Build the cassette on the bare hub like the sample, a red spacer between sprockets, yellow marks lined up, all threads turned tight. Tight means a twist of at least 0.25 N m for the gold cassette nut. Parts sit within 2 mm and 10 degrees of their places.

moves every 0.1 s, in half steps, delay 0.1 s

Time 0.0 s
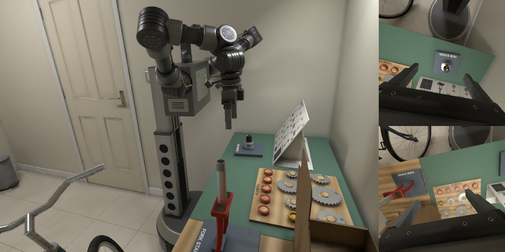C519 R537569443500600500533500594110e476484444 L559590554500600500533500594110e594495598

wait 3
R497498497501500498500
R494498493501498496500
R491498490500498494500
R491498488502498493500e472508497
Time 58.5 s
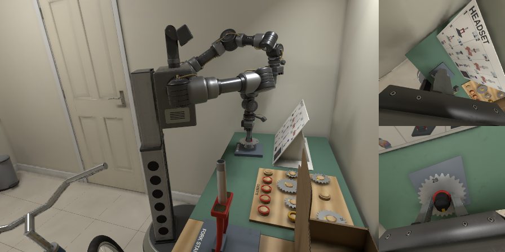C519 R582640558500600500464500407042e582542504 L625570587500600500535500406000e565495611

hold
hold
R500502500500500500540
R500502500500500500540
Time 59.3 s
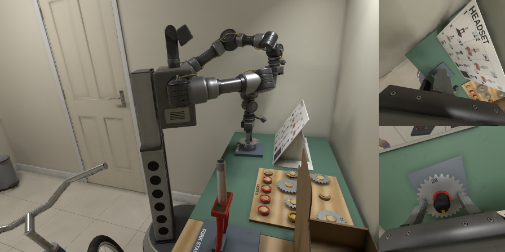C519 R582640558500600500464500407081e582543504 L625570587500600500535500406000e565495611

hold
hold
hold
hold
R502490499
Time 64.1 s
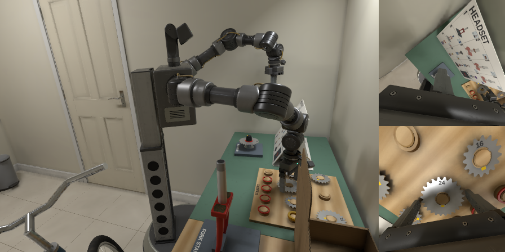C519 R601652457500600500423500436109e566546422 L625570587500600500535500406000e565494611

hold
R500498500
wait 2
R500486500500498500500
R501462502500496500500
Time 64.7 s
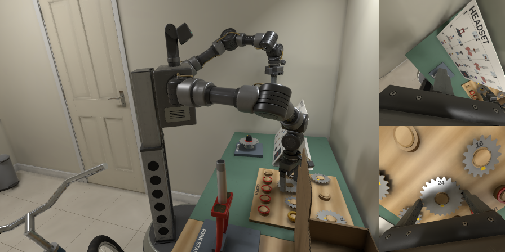C519 R601652457500600500423500436098e566546422 L625570587500600500535500406000e565494611

R498432509500492500500
R495408522500488500500
R493404543498486501500
R486418572499484502500e521446534
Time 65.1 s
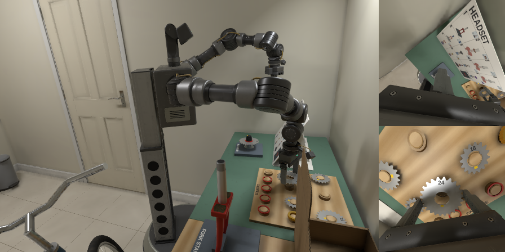C519 R600640459501600500426501432098e564539421 L625570587500600500535500406000e565494611

R482446596501482502500e532458551
R480474611500480500500
R477492616500478500500
R478498618501476502500
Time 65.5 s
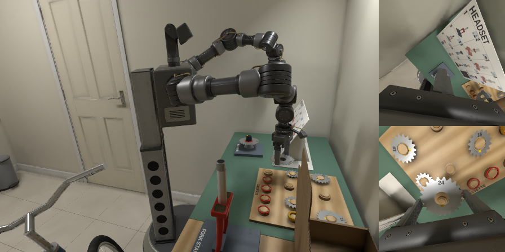C519 R596628480501600499437500423098e573531434 L625570587500600500535500406000e565494611

R479500615501474502500
R478500618500474500500
R478498620502474499500e534496598
R478498618502474499500
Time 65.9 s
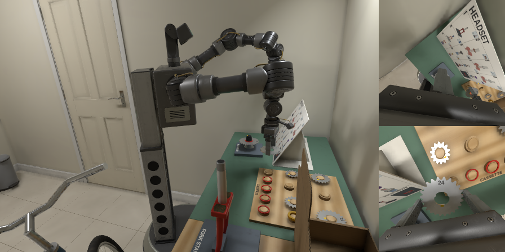C519 R592628503500600499452499412098e581531454 L625570587500600500535500406000e565494611

R478498618500474500500
R477500616500474500500
R477500616500476500500
R479500615502478499500
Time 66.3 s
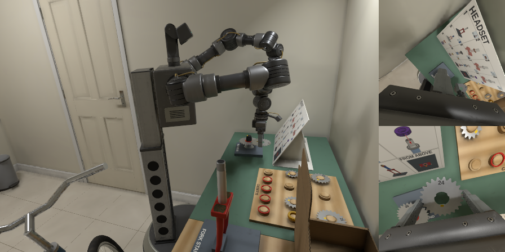C519 R588628525500600499467499406098e584532471 L625570587500600500535500406000e565494611

R478500613502480499500e497500606
R479500609500480500500e491500606
R481502592500482500500e487502592
R487508568500484500500
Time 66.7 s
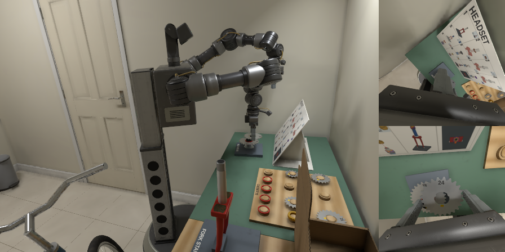C519 R583628548500600499481499402098e584533493 L625570587500600500535500406000e565494611

R492510539502486499500
R497512519502490499500
R500510506
R499506502500498500500
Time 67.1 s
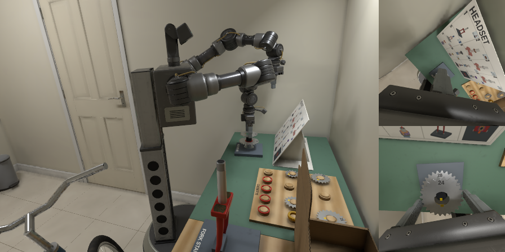C519 R581630558500600500491500400098e582535503 L625570587500600500535500406000e565494611

hold
R500498500
hold
hold
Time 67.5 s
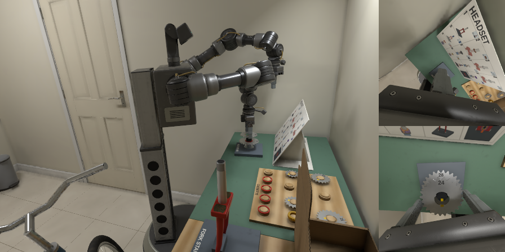C519 R581631558500600500492500400098e582535504 L625570587500600500535500406000e565494611

hold
R500500500
R502504499
R502510499500502500500
R502512499
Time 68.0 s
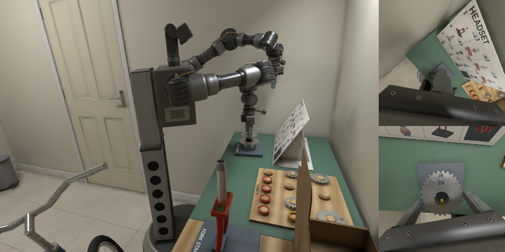C519 R581631558500600500492500400098e582536504 L625570587500600500535500406000e565494611

R500512500
R500510500
R498510501
R498510501
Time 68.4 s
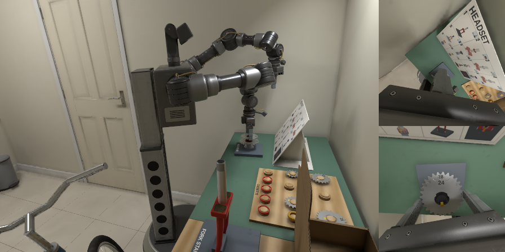C519 R582634558500600500491500400098e582537504 L625570587500600500535500406000e565494611

R500512500
R500512500
R500512500
R500510500
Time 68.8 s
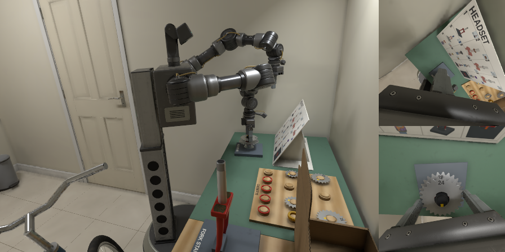C519 R582636558500600500491500400098e582539504 L625570587500600500535500406000e565494611

R500510500
R500512500
R500512500
R499510498
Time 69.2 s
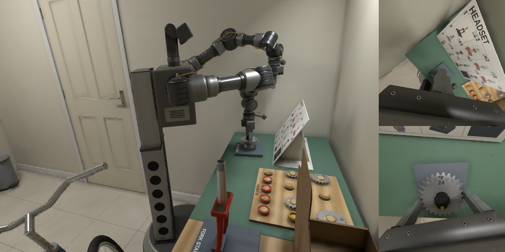C519 R582639558500600500491500400098e582541505 L625570587500600500535500406000e565494611

hold
R500502500
hold
hold
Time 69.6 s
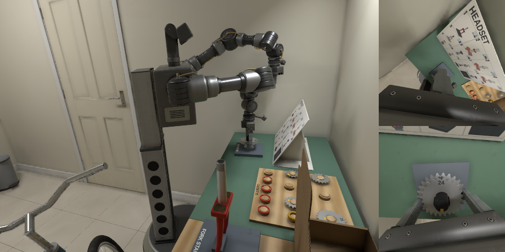C519 R582640558500600500491500400098e582542505 L625570587500600500535500406000e565494611

R500500500500500500511
hold
hold
hold
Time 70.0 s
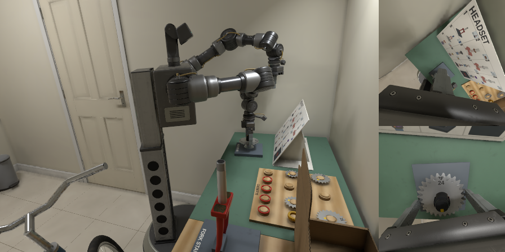C519 R582640558500600500491500400109e582542505 L625570587500600500535500406000e565494611

R499490498
R500458494
R500432477
R499440440500504500500
R500462405500506500500e514464403
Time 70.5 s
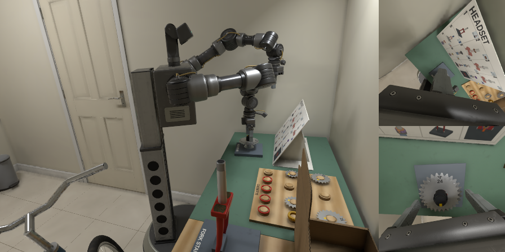C519 R582631555500600500491500400109e583534498 L625570587500600500535500406000e565494611

R500486384501508502500e510476390
R499500380501508502500
R499506380500510500500
R498506385500510500500
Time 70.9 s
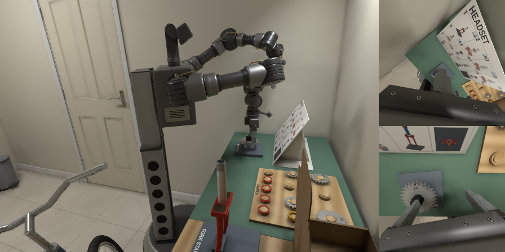C519 R582629532500600500485500401109e584531474 L625570587500600500535500406000e565494611

R498506383498510501500
R497506381498512501500
R499506380500512500500e469498384
R499506380501512502500e461498384
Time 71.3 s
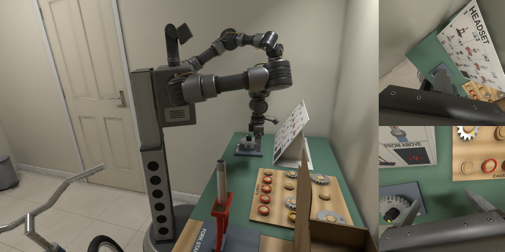C519 R582629511500600500479500402109e582532457 L625570587500600500535500406000e565494611

R499506380500512500500e453500393
R498512383498512501500e449504394
R499522386498510501500
R500534401500508500500
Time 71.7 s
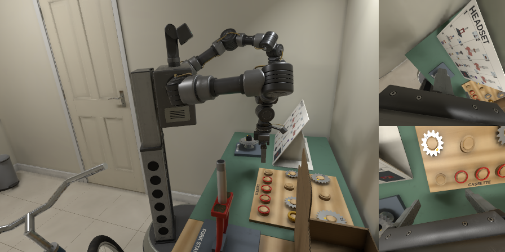C519 R582632484500600500469500405109e570533429 L625570587500600500535500406000e565494611

R498544430500508500500
R500542461500508500500
R500534484
R501522496498504501500
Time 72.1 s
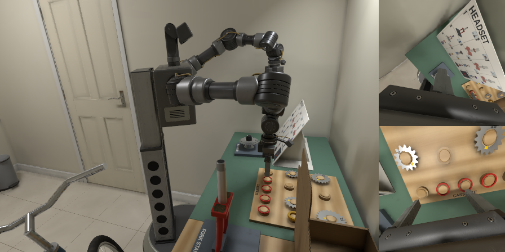C519 R582639471500600501465501406109e565538422 L625570587500600500535500406000e565494612

R500510500
hold
hold
hold
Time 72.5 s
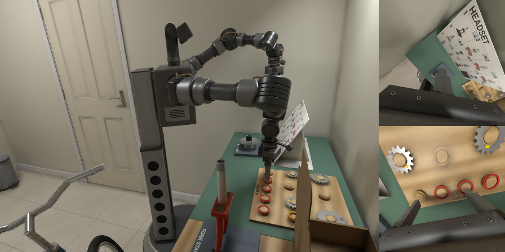C519 R582642471499600500463500407109e565540422 L625570587500600500535500406000e565494612

hold
R499512502499500498460
R499524504499500498460
R499528502500500500460
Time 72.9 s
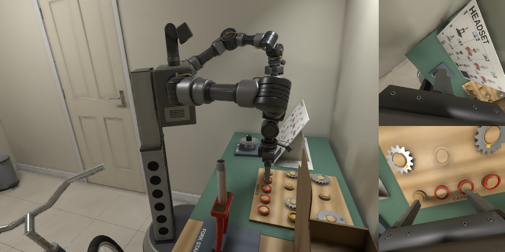C519 R581644471500600500463500407107e565541422 L625570587500600500535500406000e565494611

R498526501500500500460
R498522501502500499473
R499518502
R500512500
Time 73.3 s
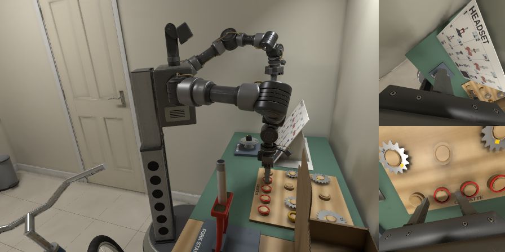C519 R581649471500600500463500407058e566545423 L625570587500600500535500406000e565494611

R500510500
R500508500
R498508501
hold
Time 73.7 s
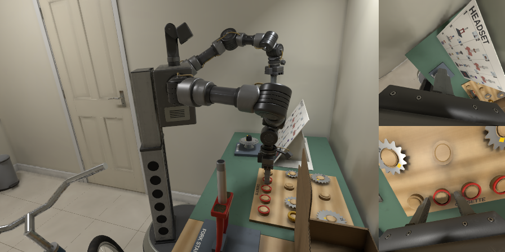C519 R581651471500600501463501407058e566546423 L625570587500600500535500406000e565494611

hold
hold
R500500500500500500473
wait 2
R500498500
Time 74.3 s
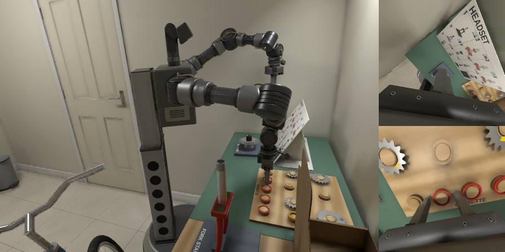C519 R581651471500600501463501407053e566547423 L625570587500600500535500406000e565494612

hold
hold
R500496500
R501476502e503478503
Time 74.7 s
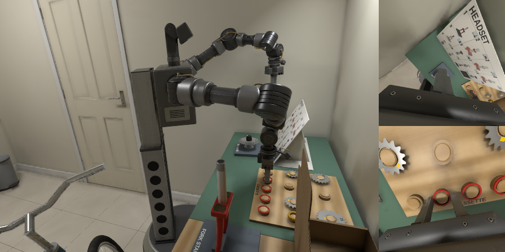C519 R581651471500600501463501407042e566547423 L625570587500600500535500406000e565494611

R499450504
R500422515500498500500
R499406529
R500412556498498501500
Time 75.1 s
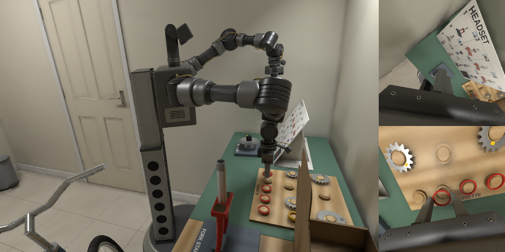C519 R581642472501600501463501407042e566540422 L625570587500600500535500406000e565494611

R501430582498498501500
R501460603498496501500e552466587
R501484612e554484602
R501498614500496500500e550496609
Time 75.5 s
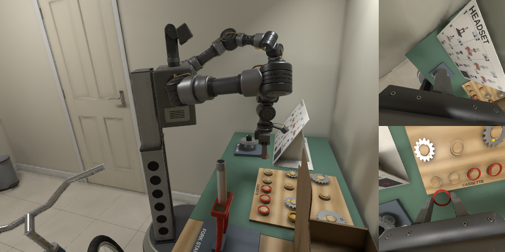C519 R581628487501600500465500406042e573530434 L625570587500600500535500406000e565494611

R500500616e542502613
R500500616502496499500e534504613
R502500615e527504609
R502500615500496500500
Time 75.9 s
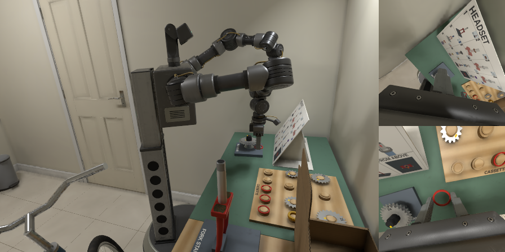C519 R581627511501600500467500405042e582530457 L625570587500600500535500406000e565494611

R500500618500496500500
R499500614500496500500
R501500614
R502502607500498500500
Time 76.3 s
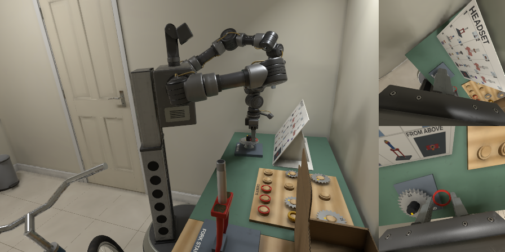C519 R581627535500600499470499405042e585531481 L625570587500600500535500406000e565494611

R500504601
R500506577502496499500e487504576
R501510549
R501510527
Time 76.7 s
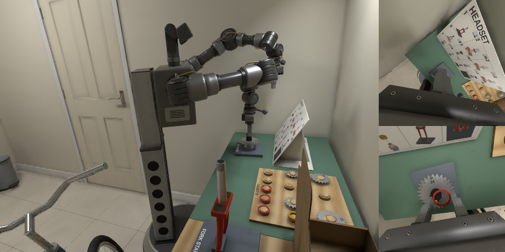C519 R581628555500600499472499404042e583533500 L625570587500600500535500406000e565494611

R501512512
hold
R500504500
hold
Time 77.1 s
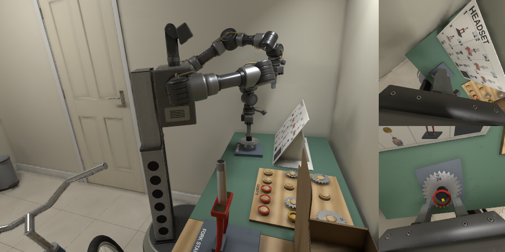C519 R582630558500600500472500404042e582535504 L625570587500600500535500406000e565494611

hold
hold
hold
R499502498
R499506498
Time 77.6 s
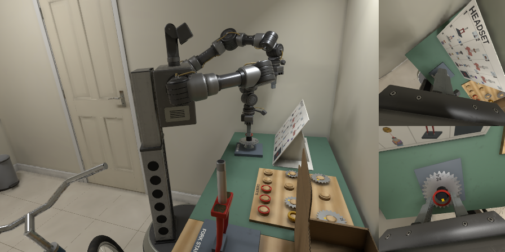C519 R581631558500600500472500404042e582535503 L625570587500600500535500406000e565494611

R499510498
R500512500
R500512500
R500512500
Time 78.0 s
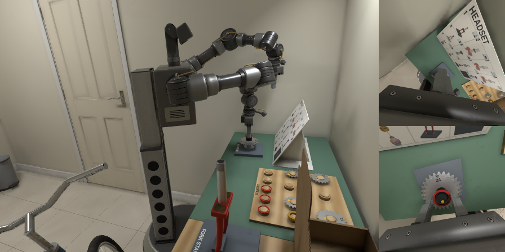C519 R582633558500600500472500404042e582536503 L625570587500600500535500406000e565494611

R498512501
R498512501
R500512500
R500512500
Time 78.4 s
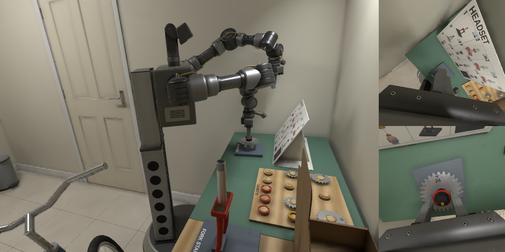C519 R581635558500600500472500404042e582538504 L625570587500600500535500406000e565494611

R500512500
R500512500
R500512500
R499512498
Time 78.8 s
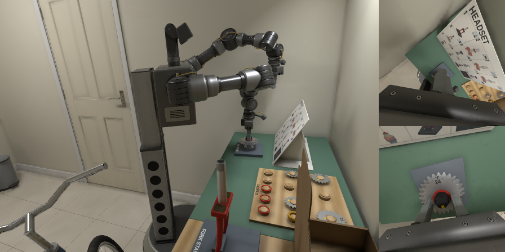C519 R581638558500600500472500404042e582540504 L625570587500600500535500406000e565494611

hold
hold
hold
R500500500498500501540
R500500500498500501540
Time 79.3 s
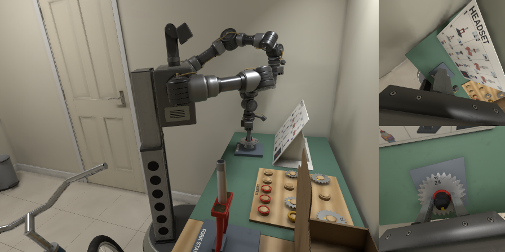C519 R581639558500600500472500404042e582541504 L625570587500600500535500406000e565494611

R500500500500500500540
R500498500500500500539
hold
hold
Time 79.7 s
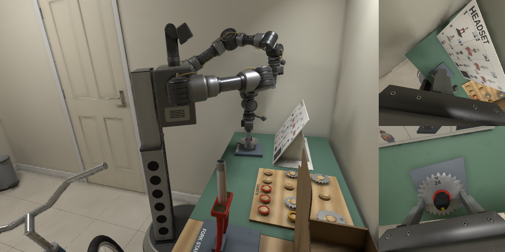C519 R582639558500600499472499404096e582541505 L625570587500600500535500406000e565494611

hold
hold
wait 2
R501482496
R505450488
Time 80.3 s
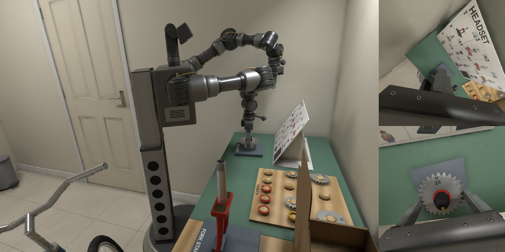C519 R582638558500600499472499404099e582540504 L625570587500600500535500406000e565494611

R514434465500504500500
R525442431502508499500
R532462402500512500500
R532476388500514500500e507474395
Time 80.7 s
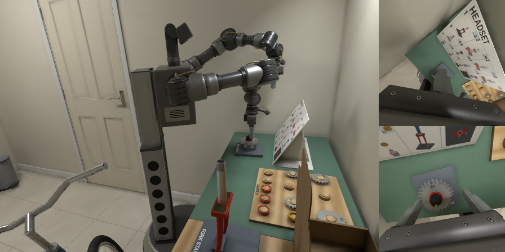C519 R586626546500600500467500405099e584532490 L625570587500600500535499406000e565494611

R526484388500514500500e501478394
R521484385500514500500e495482388
R517482386498516501500e488482393
R517482384498516501500
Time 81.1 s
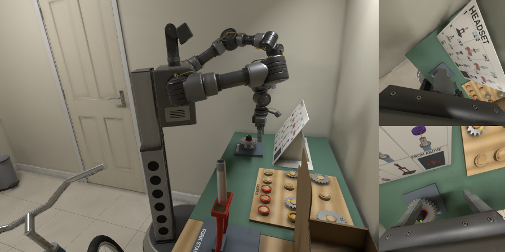C519 R591624525500600500459500409099e584529474 L625570587500600500535500406000e565494611

R517484384500518500500
R517488384500518500500
R519490385500520500500
R522492387499520502500e463494408
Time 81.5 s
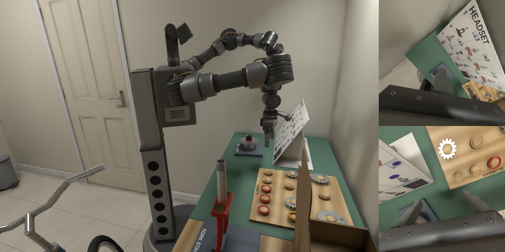C519 R595620498501600500446500416099e577526446 L625570587500600500535500406000e565494611

R526494388498522501500e461496417
R530498388500522500500e460498426
R534504385500522500500e459504430
R538508386500522500500e464508441
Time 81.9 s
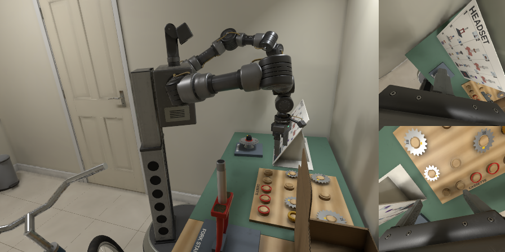C519 R601620475500600500434500425099e569526430 L625570587500600500535500406000e565494611

R539510390498522501500
R540514392498522499500
R540516392499522498500
R541518390500520500500
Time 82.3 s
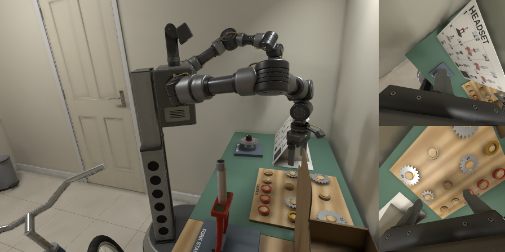C519 R609623453500600500423500436099e563529421 L625570587500600500535500406000e565494611

R537520391500518500500
R533522390498518499500e493514489
R525522390498518499500e493514489
R520522389498516499500e493524488
